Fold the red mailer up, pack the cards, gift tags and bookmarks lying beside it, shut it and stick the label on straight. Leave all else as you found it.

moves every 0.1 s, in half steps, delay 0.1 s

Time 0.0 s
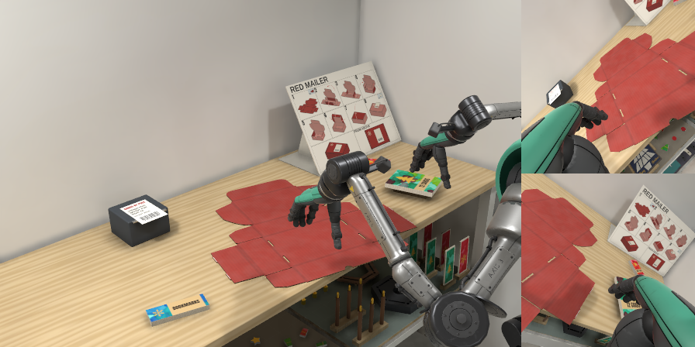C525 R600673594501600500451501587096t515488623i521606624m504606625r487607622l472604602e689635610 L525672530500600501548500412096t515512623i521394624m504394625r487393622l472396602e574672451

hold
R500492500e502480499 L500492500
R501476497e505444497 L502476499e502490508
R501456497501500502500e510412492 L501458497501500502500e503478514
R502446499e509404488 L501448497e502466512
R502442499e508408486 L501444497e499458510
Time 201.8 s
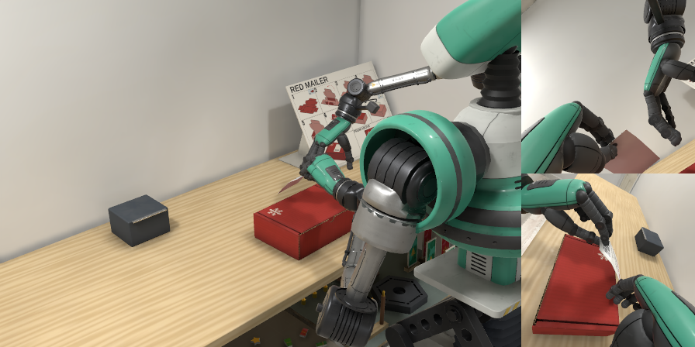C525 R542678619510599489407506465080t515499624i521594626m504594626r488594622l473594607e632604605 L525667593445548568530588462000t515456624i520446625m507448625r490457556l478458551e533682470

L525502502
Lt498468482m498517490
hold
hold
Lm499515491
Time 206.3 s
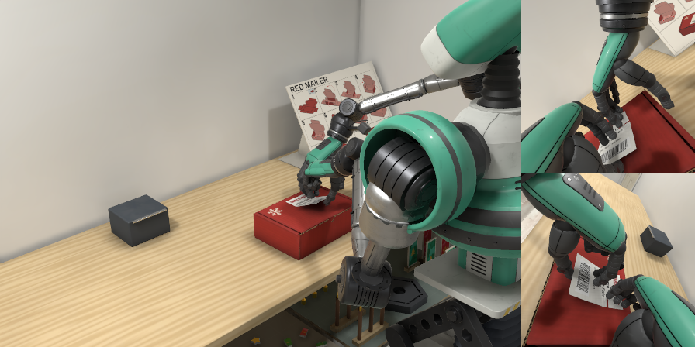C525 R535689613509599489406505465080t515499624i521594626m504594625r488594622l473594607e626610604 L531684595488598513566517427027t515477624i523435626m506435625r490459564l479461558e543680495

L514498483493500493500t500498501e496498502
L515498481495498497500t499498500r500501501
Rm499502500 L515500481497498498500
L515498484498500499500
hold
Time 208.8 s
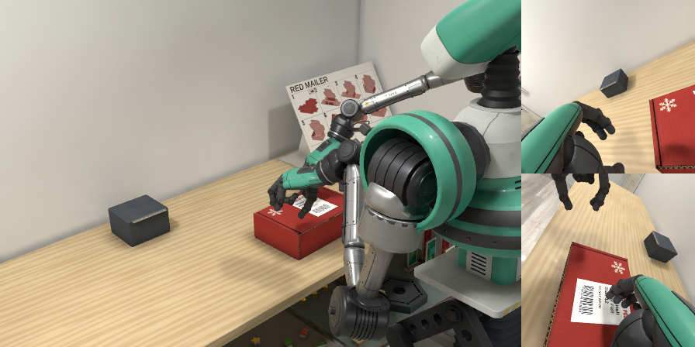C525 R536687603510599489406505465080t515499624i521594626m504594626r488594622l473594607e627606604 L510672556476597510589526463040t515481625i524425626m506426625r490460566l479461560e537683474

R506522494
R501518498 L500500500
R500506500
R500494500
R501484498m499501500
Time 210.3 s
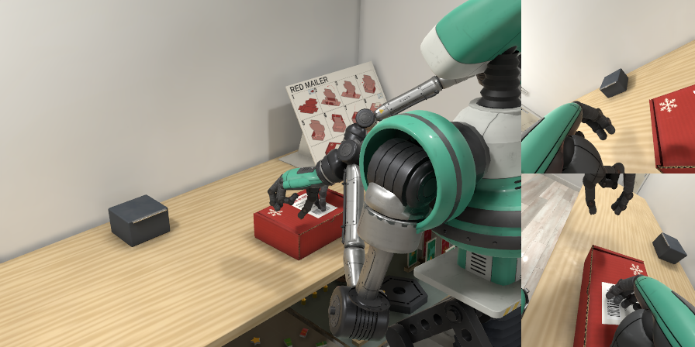C525 R543690595509599489406505465080t515499624i521594626m504594625r488594622l473594607e634603605 L510672556476597510589526463040t515481625i524425626m506426625r490460566l479461560e537683474

R502492501
R500482500m501499501
R500482500
hold
hold
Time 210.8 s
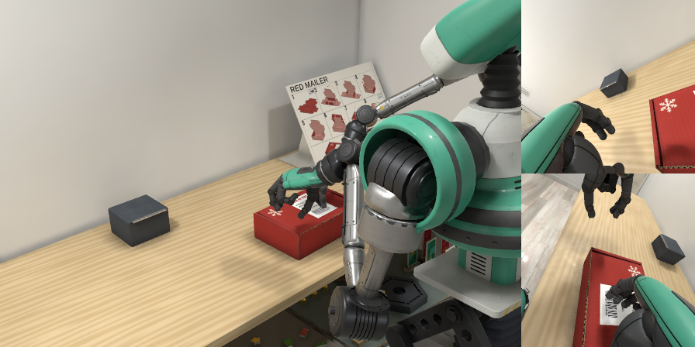C525 R543687595510599489406505465080t515499624i521594626m504594626r488594622l473594607e635601605 L510672556476597510589526463040t515481625i524425626m506426625r490460566l479461560e537683474

hold
R504464505
R512434510
R532430528
R551452543
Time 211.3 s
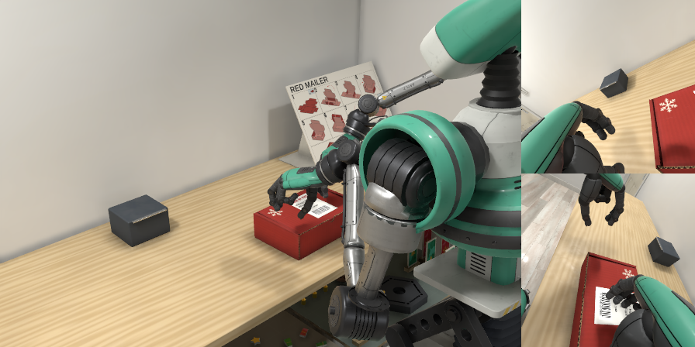C525 R545679597510599489406505465080t515499624i521594626m504594626r488594622l473594607e637598605 L510672556476597510589526463040t515481625i524425626m506426625r490460566l479461560e537683474

R561462552
R564466556
R562464555
R558466550
R537478531
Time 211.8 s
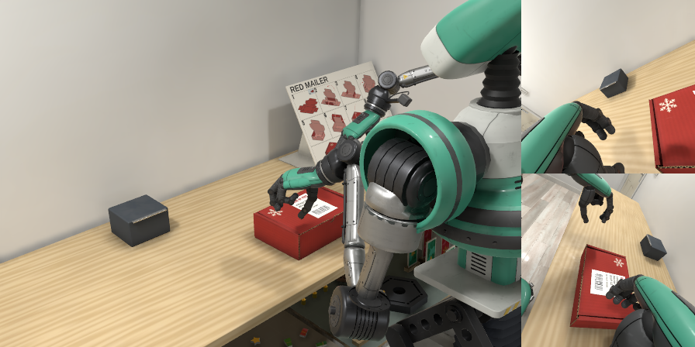C525 R560669611509599489406505465080t515499624i521594626m504594626r488594622l473594607e653596604 L510672556476597510589526463040t515481625i524425626m506426625r490460566l479461560e537683474

hold
hold
hold
R500500500
hold
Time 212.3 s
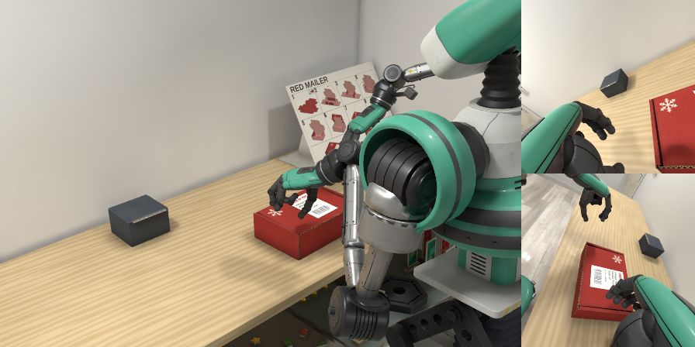C525 R563667614510599488406505465080t515499624i521594626m504594626r488594622l473594607e656596604 L510672556476597510589526463040t515481625i524425626m506426625r490460566l479461560e537683474

hold
hold
hold
hold
hold
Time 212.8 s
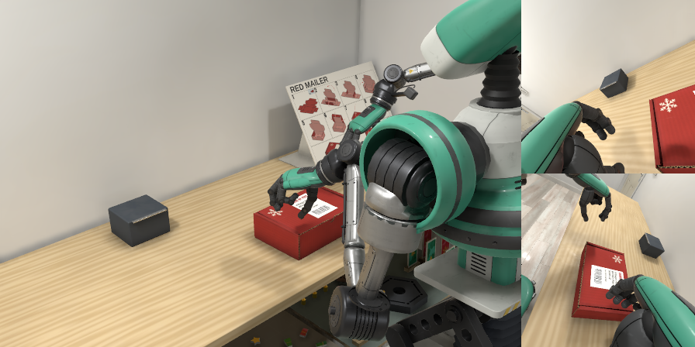C525 R563667614510599489406505465080t515499624i521594626m504594626r488594622l473594607e656596604 L510672556476597510589526463040t515481625i524425626m506426625r490460566l479461560e537683474

hold
hold
hold
hold
hold
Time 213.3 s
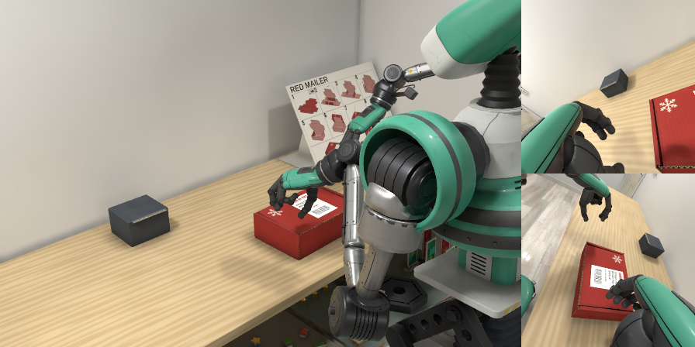C525 R563667614510599489406505465080t515499624i521594626m504594626r488594622l473594607e656596604 L510672556476597510589526463040t515481625i524425626m506426625r490460566l479461560e537683474

done
